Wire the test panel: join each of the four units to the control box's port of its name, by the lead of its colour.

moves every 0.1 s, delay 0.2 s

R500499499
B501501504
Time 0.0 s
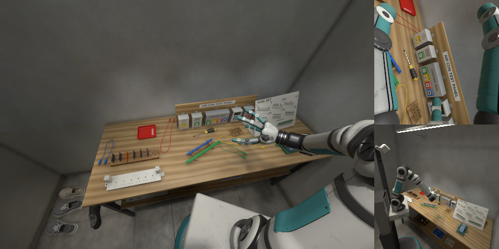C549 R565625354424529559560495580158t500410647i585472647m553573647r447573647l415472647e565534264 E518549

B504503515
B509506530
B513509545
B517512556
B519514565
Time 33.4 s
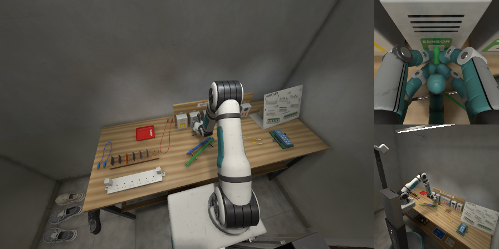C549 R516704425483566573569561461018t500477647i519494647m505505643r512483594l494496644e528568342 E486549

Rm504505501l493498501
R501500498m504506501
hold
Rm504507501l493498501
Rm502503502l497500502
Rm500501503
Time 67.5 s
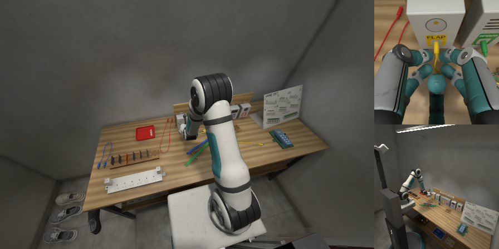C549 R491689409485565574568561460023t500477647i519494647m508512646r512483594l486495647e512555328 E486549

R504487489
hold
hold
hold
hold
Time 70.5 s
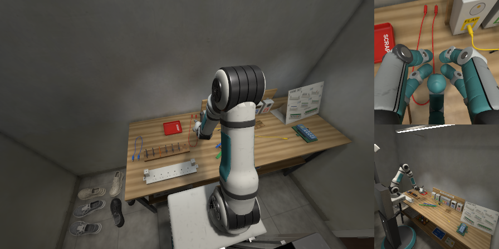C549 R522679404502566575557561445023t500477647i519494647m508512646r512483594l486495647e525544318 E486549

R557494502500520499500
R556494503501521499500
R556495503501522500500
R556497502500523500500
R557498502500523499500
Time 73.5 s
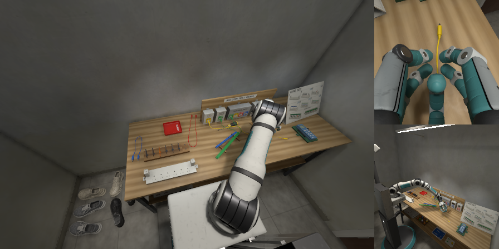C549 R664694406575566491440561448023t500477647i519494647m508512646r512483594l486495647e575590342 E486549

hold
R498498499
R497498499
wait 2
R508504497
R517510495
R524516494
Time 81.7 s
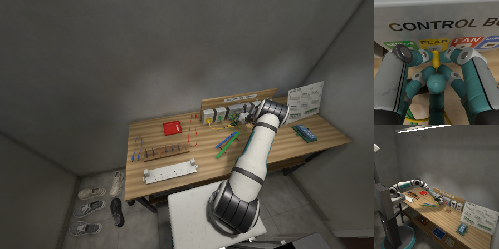C549 R608703447488568572567559455020t500477647i519494647m503510646r512483594l489501644e576589341 E486549

R497499505
R496498507
R496498508
R496498508
R495497509l510498496
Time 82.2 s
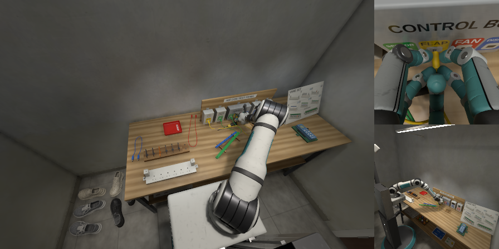C548 R608704448488568572567559455021t500477647i519494647m503511646r512483594l488503644e576589341 E486549

R495496511l510497496
R495496512l508498497
hold
Rm498492497
hold
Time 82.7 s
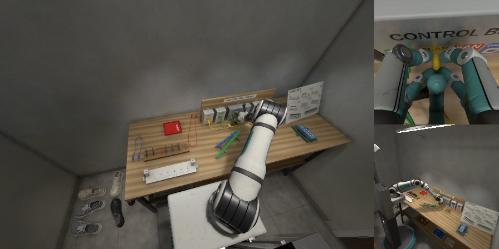C548 R607703450489569572567559455022t500477647i519494647m501513646r512483594l487505644e576590342 E486549

hold
hold
R498500503
R499501497
R500502494
R500501492m496494497l507501497
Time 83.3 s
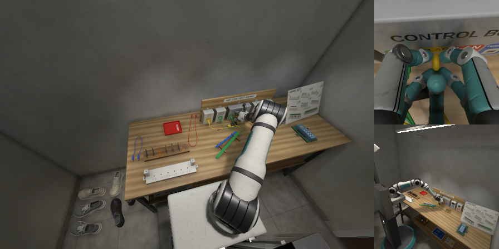C548 R607703450489569572567559455022t500477647i519494647m501514646r512483594l486505645e576590342 E486549

Rm495496497l505503497
Rm494498497l503503498
R500499497m495498498l502502499
Rm496498498
Rm498498499l502501499
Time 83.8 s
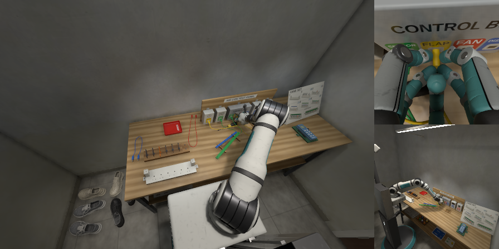C549 R608703447488568573567559456020t500477647i519494647m504509646r512483594l491501644e576589340 E486549

hold
hold
Rm504506501l493498501
hold
hold
Rm503503500l497498500
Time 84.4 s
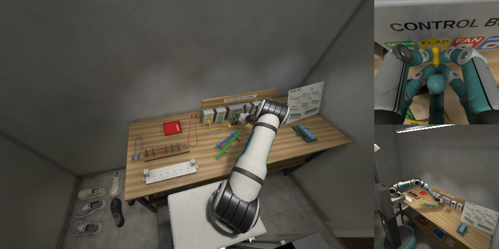C549 R608704447488568573567559456019t500477647i519494647m504508646r512483594l490499645e577589340 E486549

Rm502500500l500498501
Rm501499500l502499501
Rm500498500l502499501
hold
hold
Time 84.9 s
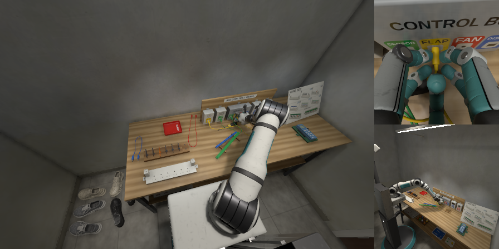C549 R608704447488568572567559456024t500477647i519494647m508513647r512483594l485496646e577589340 E486549

Rt500498500i502500500m504504500l495498500
hold
hold
hold
hold
hold
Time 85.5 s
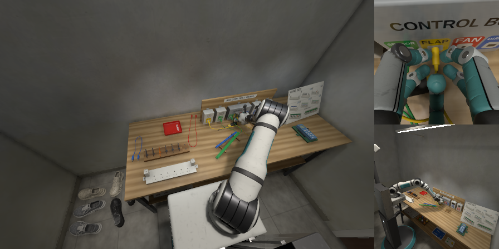C549 R608704447488568573567559456027t500475647i521493647m511515646r512483594l482494646e576589340 E486549

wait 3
R500488494
R502477488500499500500
R504467481500497500500
R503464474500495499500
R493463469500492497500
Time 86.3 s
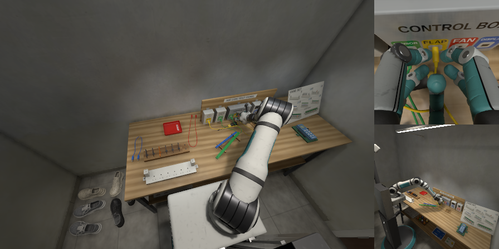C549 R608698443488568572568559456028t500475647i521493647m512516647r512483594l481494647e576584338 E486549

R480466466500488496500
R464474469501485496500
R452483474501484495500
R446490479500483495500
R444493482500481495500
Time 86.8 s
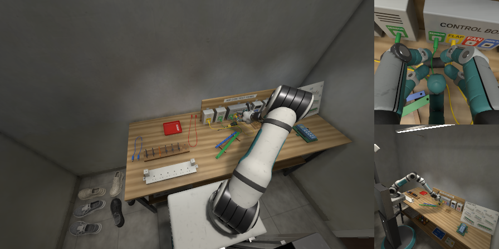C549 R598681428478568570578555471028t500475647i521493647m512516647r512483594l481494647e573565328 E486549

R444494483500480494500
R445495483501479494500
R445495482501478494500
R445495483501478494500
R445495484501477493500
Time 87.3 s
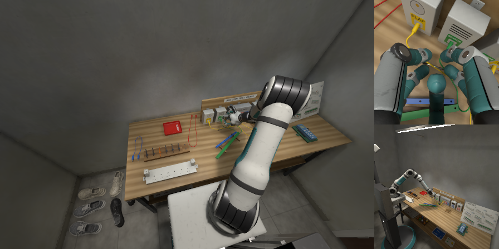C549 R568678419463571560589545502028t500475647i521493647m512516647r512483594l481494647e562555324 E486549

R445495483500476493500
R445495483500476493500
R445494484501476493500
R445495484501475493500
R445496484501475493500
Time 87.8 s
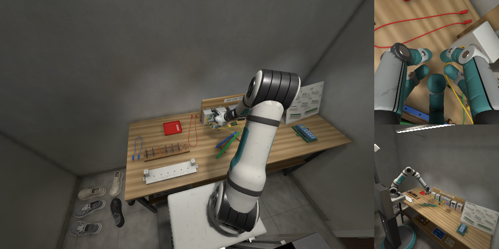C549 R538676410451577542585533541028t500475647i521493647m512516647r512483594l481494647e550550323 E486549

R445497484501475492500
R445496484501475492500
R445497484501475493500
R445499484500475493500
R445500484500475492500
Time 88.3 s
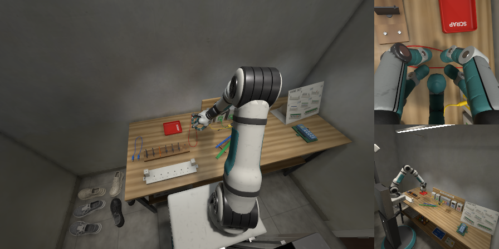C549 R508674402449584519561520577028t500475647i521493647m512516647r512483594l481494647e537546321 E486549

R445500484501475492500
R445500484501475493500
R445501484501475493500
R445502483501476493500
R445502483501477494500
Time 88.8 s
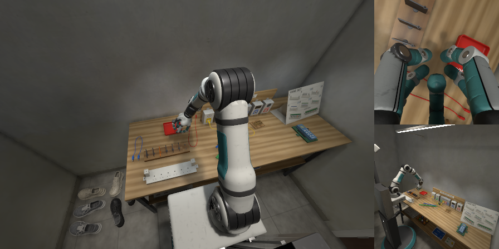C549 R478675393458591497522513597028t500475647i521493647m512516647r512483594l481494647e522548322 E486549

R445502484500478494500
R445502484500478494500
R445502483501479494500
R445502483501480494500
R445502483501481494500
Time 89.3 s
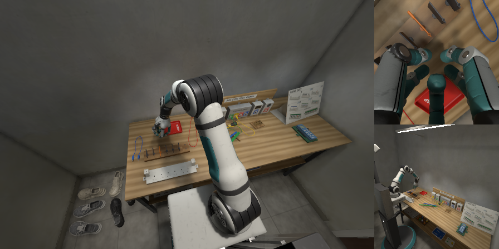C549 R448677384475595483481512597028t500475647i521493647m512516647r512483594l481494647e505554324 E486549

R446502484501482495500
R446503483501483496500
R448505483501485496500
R452508483501487496500
R457511484500489497500
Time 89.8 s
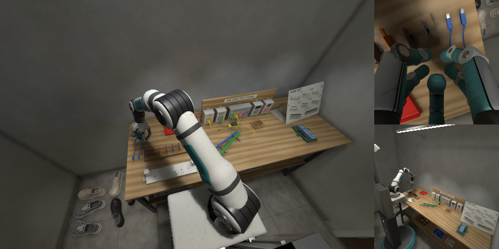C549 R418679376492597479450514586028t500475647i521493647m512516647r512483594l481494647e486566324 E486549

R466515486500491498500
R476519488500493499500
R487521490
R496520493500499500500
R501511497
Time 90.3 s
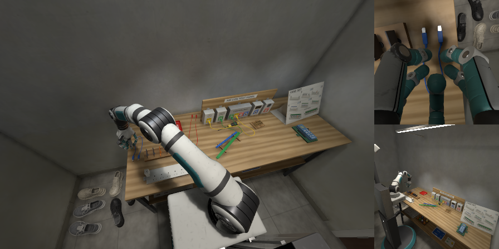C549 R399688369501598479437517576028t500475647i521493647m512516647r512483594l481494647e471583323 E486549

hold
R501499499
hold
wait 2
R503498500
hold
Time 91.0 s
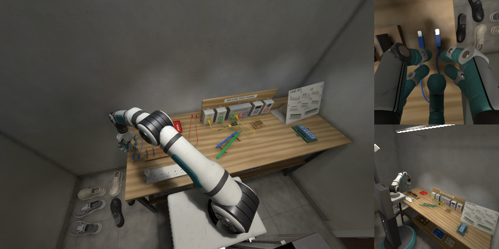C549 R398692368501598479437517576028t500475647i521493647m512516647r512483594l481494647e469587323 E486549

hold
R502499499
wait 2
R500507497501499500500
R500517494501497500500
R499524491500496500500
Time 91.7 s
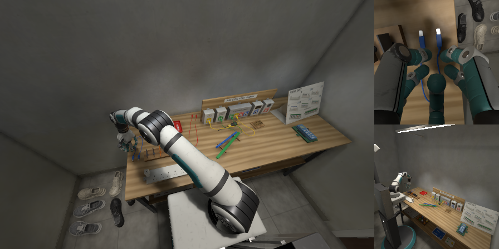C549 R399692368501598479437517576028t500475647i521493647m512516647r512483594l481494647e469586323 E486549

R499527490500495501500
R499527490500495501500
R500524492501496500500
R500521494501497500500
R501518494
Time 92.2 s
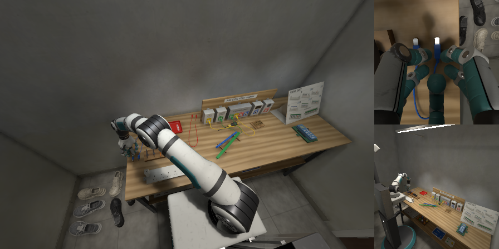C549 R398705364503598479431517571028t500475647i521493647m512516647r512483594l481494647e466592322 E486549

R501513495
R502509496
R502505498
Rl499499501
Rm500501500l496499502
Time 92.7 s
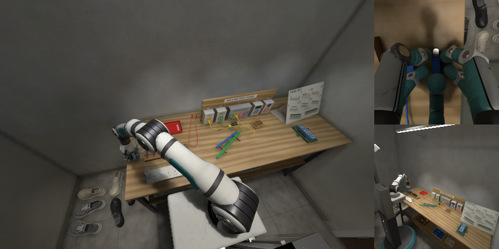C549 R398714362503598480430516569028t500475647i521493647m512516647r512483594l482494646e465597322 E486549

Rl495499503
Rm495495500l498500502
Rm492489494l502501501
Rm491488492l512504494
Rm491488492l514505492
Rm492489491
Rt500502499m491490491
